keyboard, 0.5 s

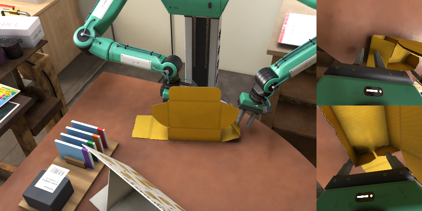R -7 940 1004, -4 99 -15, -25 -16 -96, 102. L 274 943 924, -32 94 -6, -94 -32 11, 31. Base. Camera 1011, -5 67 74, 100 7 0

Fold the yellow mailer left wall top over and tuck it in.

R> x4 L> a56 r15 w7 k6 q2 j1 z17
